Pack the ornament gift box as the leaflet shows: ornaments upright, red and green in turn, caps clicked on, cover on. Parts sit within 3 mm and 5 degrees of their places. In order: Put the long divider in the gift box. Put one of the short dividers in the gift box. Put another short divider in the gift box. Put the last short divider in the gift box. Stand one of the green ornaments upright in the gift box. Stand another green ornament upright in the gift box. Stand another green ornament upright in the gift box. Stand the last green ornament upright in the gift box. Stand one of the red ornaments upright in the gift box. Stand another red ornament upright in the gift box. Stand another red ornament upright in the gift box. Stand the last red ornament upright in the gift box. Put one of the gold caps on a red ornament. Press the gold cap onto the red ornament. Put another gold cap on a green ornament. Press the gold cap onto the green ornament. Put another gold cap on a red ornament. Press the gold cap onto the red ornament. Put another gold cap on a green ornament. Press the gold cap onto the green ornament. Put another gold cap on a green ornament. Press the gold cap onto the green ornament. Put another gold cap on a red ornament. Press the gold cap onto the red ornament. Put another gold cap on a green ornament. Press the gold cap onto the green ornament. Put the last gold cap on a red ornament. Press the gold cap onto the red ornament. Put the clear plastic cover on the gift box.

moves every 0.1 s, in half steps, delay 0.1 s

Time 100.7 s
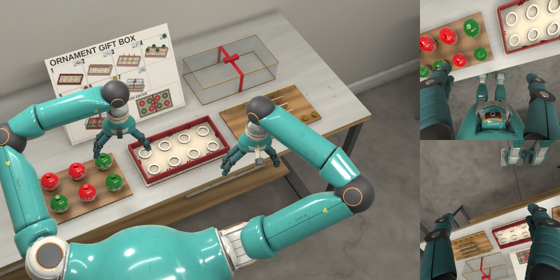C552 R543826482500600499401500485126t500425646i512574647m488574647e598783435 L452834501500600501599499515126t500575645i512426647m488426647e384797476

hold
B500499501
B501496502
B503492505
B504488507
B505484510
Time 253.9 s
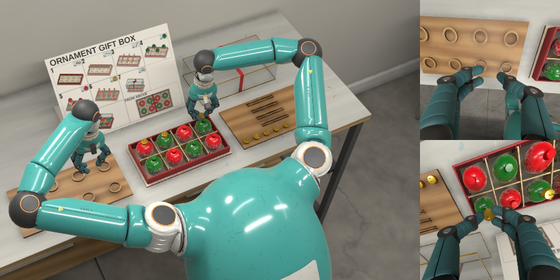C552 R507859556499600499404499471011t500481645i512510647m488509646e584792562 L428854500496600500588504547023t500521645i512481646m488481647e405805431

R437504487500470500500
R461510493502482501500
R481508497501492503500
hold
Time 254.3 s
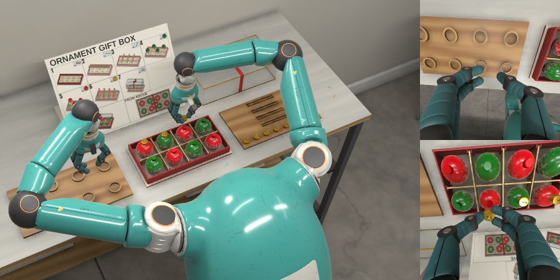C552 R495860553499600499412499453011t500481645i512510647m488509646e570794561 L428854500496600500588504547023t500521645i512481646m488481647e405805431

Rt500510496m500494498
hold
R501500498
R504510493
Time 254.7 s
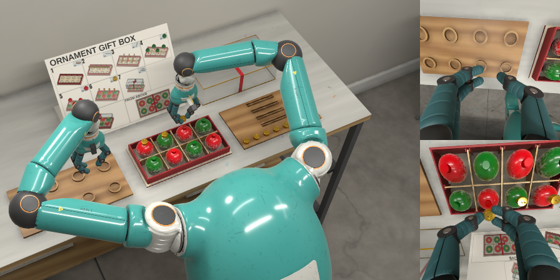C552 R495860553499600499412498453011t500482645i512511647m488510647e570794561 L428854500496600500588504547023t500521645i512481646m488481647e405805431

R508520486
R507524490
R502520496
R500516500e500500500
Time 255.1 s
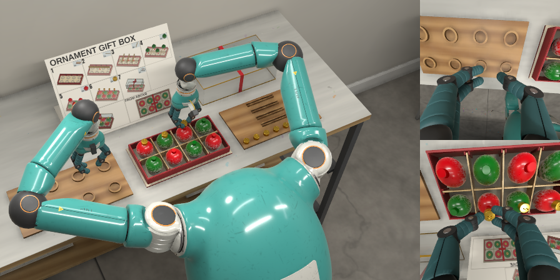C552 R496864551498600499412498453011t500482645i512511647m488510647e571796562 L428854500496600500588504547023t500521645i512481646m488481647e405805431

R500512500
R500510500
R500512500
R500508500
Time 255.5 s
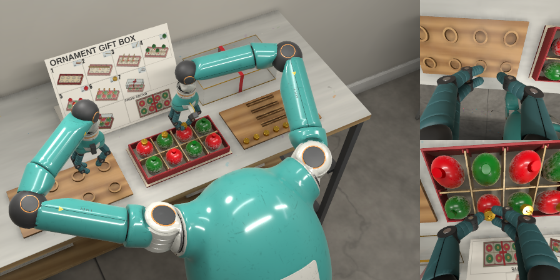C552 R496867551499600499412498453011t500482645i512511647m488510647e570796562 L428854500496600500588504547023t500521645i512481646m488481647e405805431

hold
hold
R501500498
R501502498t500507498i500494498m500495499
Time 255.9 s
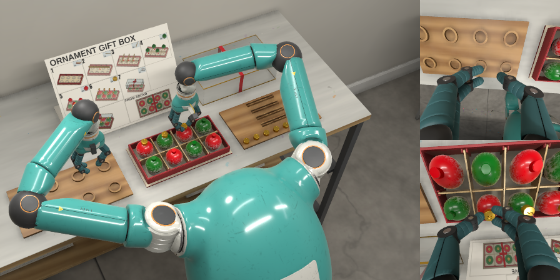C552 R496867551499600499412498453011t500482645i512511647m488510647e570796562 L428854500496600500588504547023t500521645i512481646m488481647e405805431

Rt500502499i500498499m500498499
Rt500499500i500501500m500501500
Rt500498500i500502500m500502500
Rt500497500i500503500m500503500
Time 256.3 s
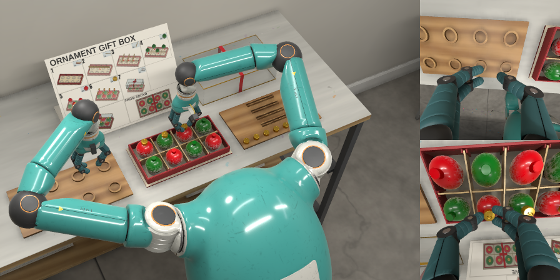C552 R496867551498600499412498453014t500480645i512512647m488511647e570797562 L428854500496600500588504547023t500521645i512481646m488481647e405805431

Rt500496500i500504500m500504500
hold
Rt500499500i500507500m500507500
Rt500502500i500505499
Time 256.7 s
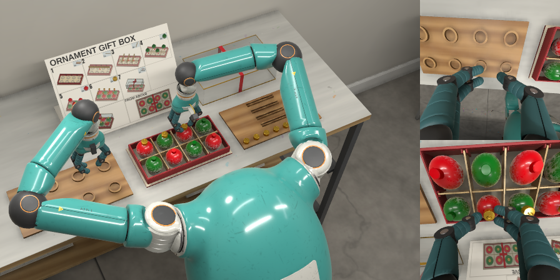C552 R496867551498600499412498453021t500477645i512516647m488515647e570797562 L428854500496600500588504547023t500521645i512481646m488481647e405805431

hold
hold
R504492500
R510484503500498500500
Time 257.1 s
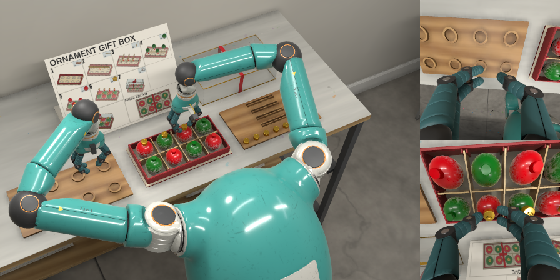C552 R496867551499600499412498453024t500479645i512520646m488520647e570797562 L428854500496600500588504547023t500521645i512481646m488481647e405805431

R517480507
R519484510
R518494509
R512504507
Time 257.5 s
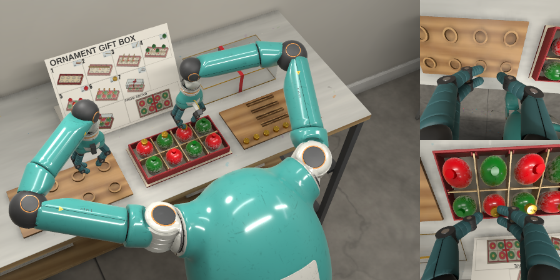C552 R499863553498600499412498452024t500479645i512520646m488520647e574795562 L428854500496600500588504547023t500521645i512481646m488481647e405805431

R507514504
R502520501
R500516500
Ri500501501
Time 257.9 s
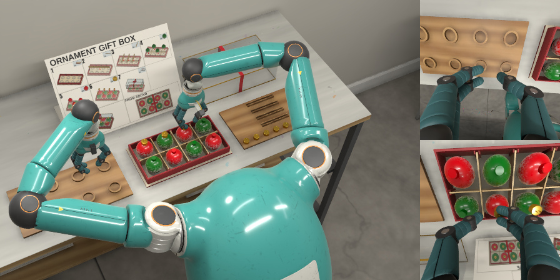C552 R500865553497600499412497452023t500479645i512519645m488519646e576796563 L428853500496600500588504547023t500521645i512481646m488481647e405805431

R504502502
R502492501i500501502m500502501
R489494494i500501502
R477500488i500500501e476494494
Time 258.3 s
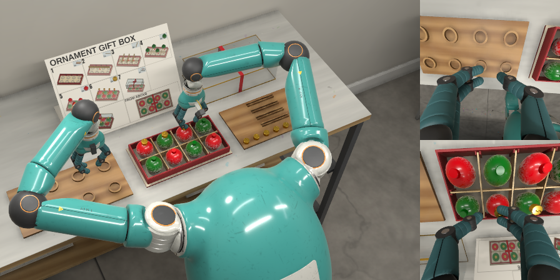C552 R500864553498600499412498452024t500479645i512520647m488520647e575796563 L428854500496600500588504547023t500521645i512481646m488481647e405805431

R481512490i500500499e480498496
R489522494t500503501i500494499m500495500
R496520498t500504500i500493499
R500510500t500504500i500495500m500494500
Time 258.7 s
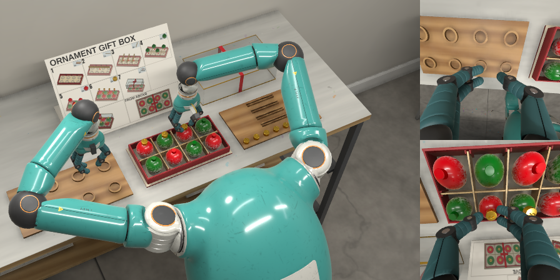C552 R497868551499600499412498452019t500481646i512517647m488517647e571797562 L428854500496600500588504547023t500521645i512481646m488481647e405805431

Rt500505500i500495500m500494500
Rt500505500i500495500m500494500
R500498500t500499500i500495500m500499500
R500496500t500502499i500498499m500497499
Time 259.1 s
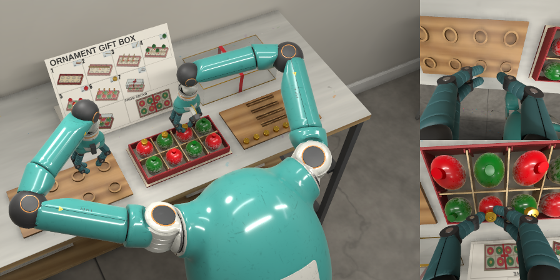C552 R497868551498600499412498452013t500483646i512513647m488514648e571797563 L428854500496600500588504547023t500521645i512481646m488481647e405805431

R500492500t500506497i500497498m500495497
R500488500t500511496i500496498m500493497
R500490500t500509497m500495498
Rm500495498
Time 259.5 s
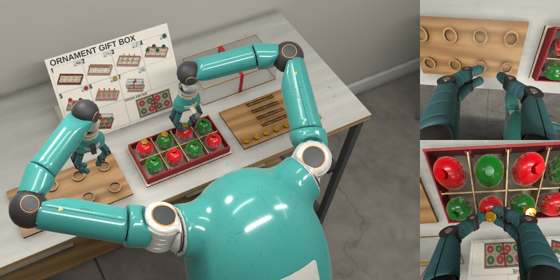C552 R497866551498600499412498452011t500484645i512512646m488513647e572796562 L428854500496600500588504547023t500521645i512481646m488481647e405805431

Rt500507498m500494498
hold
R500502500
R498508499
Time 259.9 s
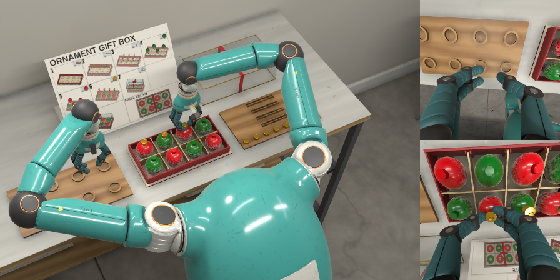C552 R497866551498600499412498452012t500484645i512513647m488514647e572796562 L428854500496600500588504547023t500521645i512481646m488481647e405805431

R498514499
R498512499
R500508500t500505498i500497498m500495498
Rt500502500i500499500m500498500
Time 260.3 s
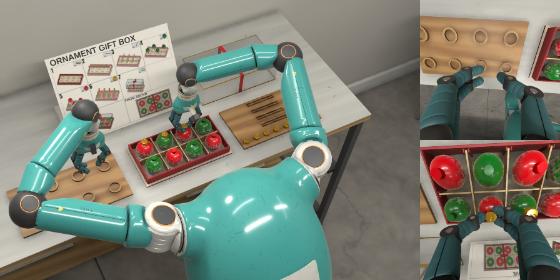C552 R497868551498600499412498452012t500484645i512512646m488514647e571797563 L428854500496600500588504547023t500521645i512481646m488481647e405805431

Rt500499500i500501500m500501500
Rt500498500i500502500m500503500
Rt500497500i500504500m500504500
Rt500496500i500505500m500505500
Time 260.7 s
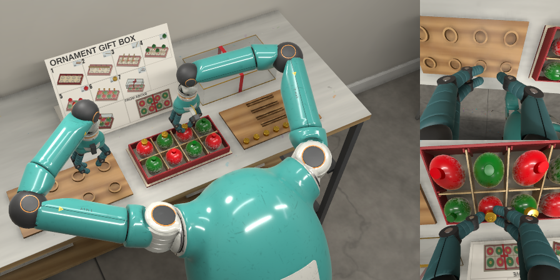C552 R497868551498600499412498452016t500482646i512514646m488516647e571797563 L428854500496600500588504547023t500521645i512481646m488481647e405805431

Rt500495500i500507500m500505500
Rt500497500i500505500
Ri500503500
hold
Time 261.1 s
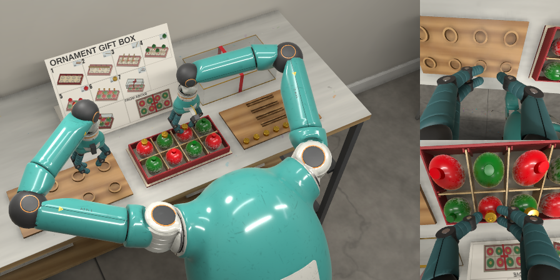C552 R497869551498600499412498452025t500478646i512520647m488521647e571798563 L428854500496600500588504547023t500521645i512481646m488481647e405805431

R498496499
R500482500
R504466500500502500500t500502500m500499500
R519460503500514500500t500505498i500497499m500496499
R537464506500526500500t500501500i500499500m500499500e541472495
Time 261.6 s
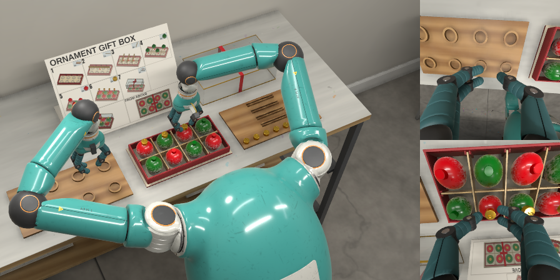C552 R497865551498600499412498453025t500478646i512520647m488521647e572796562 L428854500496600500588504547023t500521645i512481646m488481647e405805431

R558478511500532500500m500499500e558476497
R569492515500536500500e572488500
R574504515500536500500e572498500
R574508515498536499500e573502499
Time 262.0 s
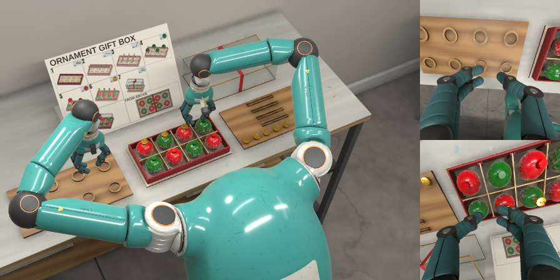C552 R510860554498600500403498477023t500479646i512520646m488519647e588792562 L428854500496600500588503547023t500521645i512481646m488481647e405805431

R574510515498538499500e575502495
R574514515501538498500e573502491
R574514515501536498500
R574514515500536500500
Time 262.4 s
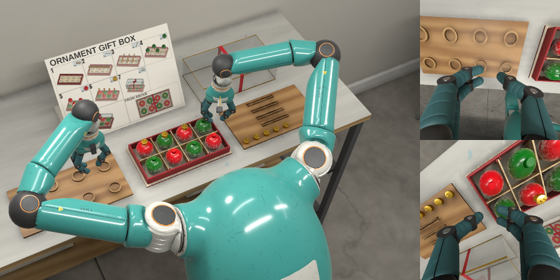C552 R526862557498600500400498505023t500479646i512520646m488519647e604793560 L428854500496600500588503547023t500521645i512481646m488481647e405805431

R574516515498538499500
R574518515498538499500
R574518515501536498500
R574516515501536498500
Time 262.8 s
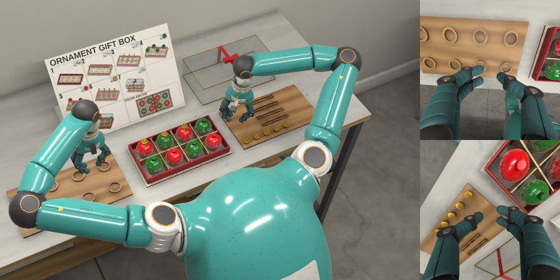C552 R540865560498600500404498529023t500479646i512520646m488519647e616795557 L428854500496600500588503547023t500521645i512481646m488481647e405805431

R572516514500536500500
R572516514500538500500
R574516515498538499500
R574518515498536499500
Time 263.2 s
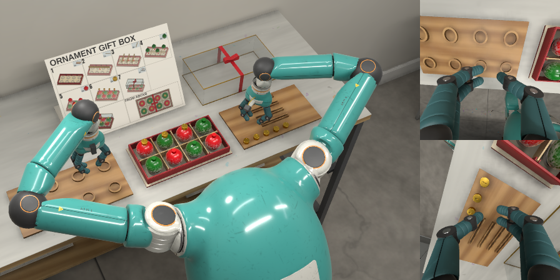C552 R558869563498600501418498558023t500479646i512520646m488519647e634801548 L428854500496600500588503547023t500521645i512481646m488481647e405805431

R574518515501536498500
R574516515501536498500
R572516514500536500500
R568516514500536500500
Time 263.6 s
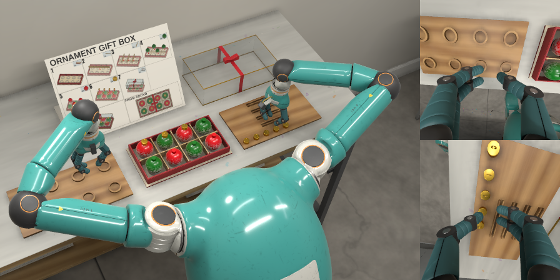C552 R574873566499600501437498578023t500479646i512520646m488519647e646805538 L428854500496600500588503547023t500521645i512481646m488481647e405805431

R553512510501528498500
R535508507501518498500
R516504504
R505500503500502500500
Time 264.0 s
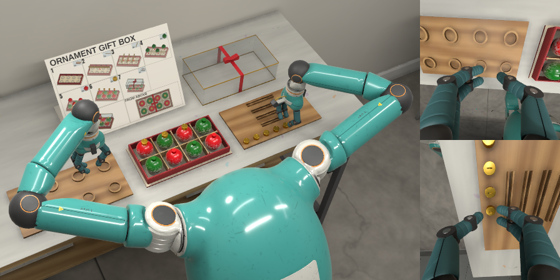C552 R584875568500600502452498588023t500479646i512520646m488519647e651807533 L428854500496600500588503547023t500521645i512481646m488481647e405805431

hold
hold
R496512498
R496522498
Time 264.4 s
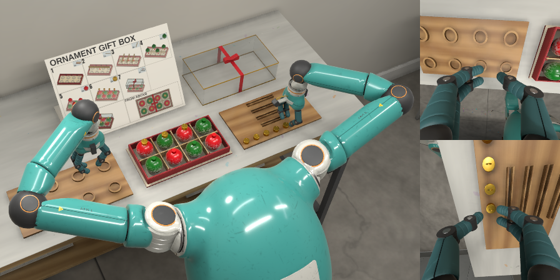C552 R585875568500600502452498588023t500479646i512520646m488519647e651807533 L428854500496600500588504547023t500521645i512481646m488481647e405805431

R498526499
R498524499
R500520500
R500512500t500505500i500496500m500496500
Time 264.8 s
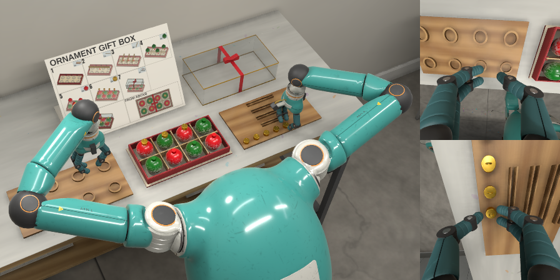C552 R584881568500600502452498588023t500479646i512520646m488519647e650807534 L428854500496600500588504547023t500521645i512481646m488481647e405805431

R500506500t500506500i500495500m500495500
Rm500495500
R500502500t500501500i500495500m500495500
Ri500495500m500495500
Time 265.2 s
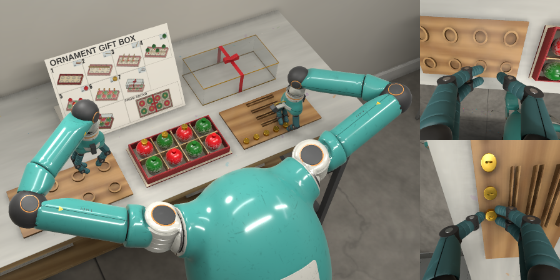C552 R584882568500600502452498588015t500483646i512515647m488515647e650807534 L428854500496600500588504547023t500521645i512481646m488481647e405805431

Ri500495500m500494500
R500504500t500501499i500501500m500497500
Rt500507498i500498499m500498499
Rt500511496i500496498m500496498
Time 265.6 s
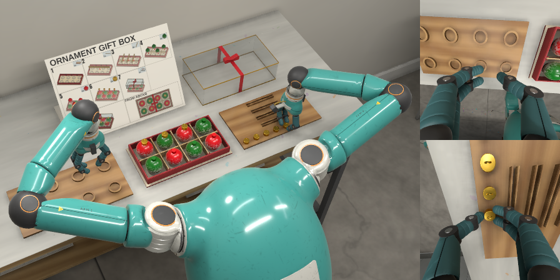C552 R584882568499600502452498588015t500481646i512513647m488513647e650807534 L428854500496600500588504547023t500521645i512481646m488481647e405805431

Rt500514495i500493497m500493497
Rt500512495
hold
hold
R496486503500496500500t500511496
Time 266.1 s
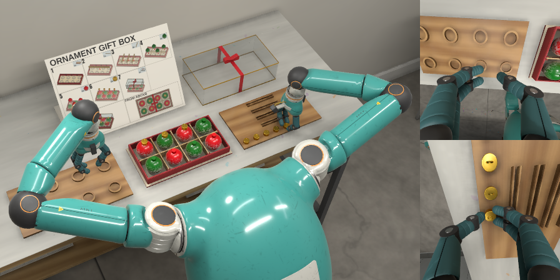C552 R584882568500600502452498588012t500483646i512512646m488513646e650807534 L428854500496600500588504547023t500521645i512481646m488481647e405805431

R490472502500488500500
R474462497500476500500
R457462495500468500500
R445466493498464499500
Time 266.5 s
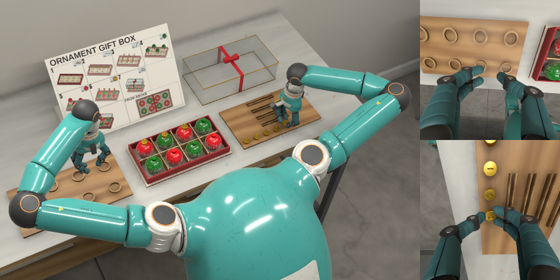C552 R580876568499600502442498581011t500484645i512513646m488513647e647806537 L428854500496600500588504547023t500521645i512481646m488481647e405805431

R438472494498460499500
R435478495500460500500e451474540
R437482496499462502500e452472535
R435480495499462502500e449478536
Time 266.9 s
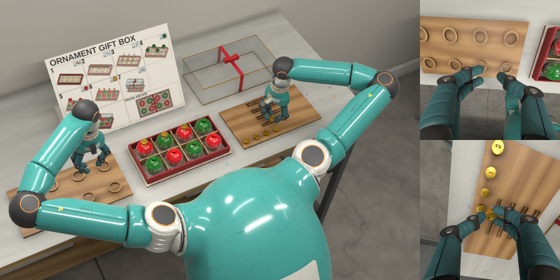C552 R569871567500600501423499564011t500484645i512513646m488513647e640803544 L428854500496600500588504547023t500521645i512481646m488481647e405805431

R436486493500462500500e446486537
R435486495502462501500e444484533
R433486494500460500500e440482531
R433486494500460500500e439482529
